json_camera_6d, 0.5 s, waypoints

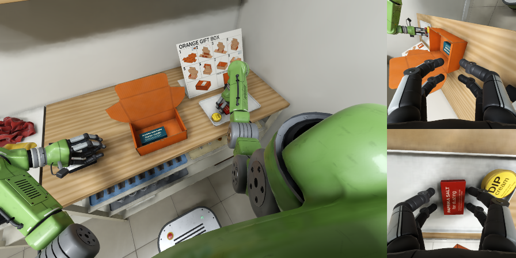R 190 -125 883, -3 52 85, -87 41 -28, 63, tips 18 -39 147, 18 39 146, -18 39 146, -18 -40 146. L -360 71 580, 64 -9 77, -46 75 47, 28, tips 18 22 147, 18 -22 146, -18 -22 147, -18 22 147. Base. Head -26 56. Camera 1563, 0 -56 -83
{"right": {"position": [0.190, -0.125, 0.883], "rotation": [0.497, 0.748, -0.439, -0.867, 0.412, -0.281], "gripper": 0.063, "thumb": [0.018, -0.039, 0.147], "index": [0.018, 0.039, 0.146], "middle": [-0.018, 0.039, 0.146], "ring": [-0.018, -0.040, 0.146]}, "left": {"position": [-0.360, 0.071, 0.580], "rotation": [0.617, 0.652, -0.439, -0.462, 0.753, 0.469], "gripper": 0.028, "thumb": [0.018, 0.022, 0.147], "index": [0.018, -0.022, 0.146], "middle": [-0.018, -0.022, 0.147], "ring": [-0.018, 0.022, 0.147]}, "base": [0.000, 0.000, 0.000], "head": [-0.454, 0.977]}

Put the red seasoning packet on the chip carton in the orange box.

{"right": {"position": [0.190, -0.125, 0.884], "rotation": [0.497, 0.749, -0.438, -0.867, 0.412, -0.280], "gripper": 0.027, "thumb": [0.018, -0.023, 0.147], "index": [0.018, 0.024, 0.146], "middle": [-0.018, 0.023, 0.146], "ring": [-0.018, -0.023, 0.147]}, "left": {"position": [-0.360, 0.071, 0.580], "rotation": [0.617, 0.652, -0.440, -0.462, 0.753, 0.468], "gripper": 0.028, "thumb": [0.018, 0.022, 0.147], "index": [0.018, -0.023, 0.147], "middle": [-0.018, -0.022, 0.147], "ring": [-0.018, 0.023, 0.147]}, "base": [0.000, 0.000, 0.000], "head": [-0.454, 0.977]}
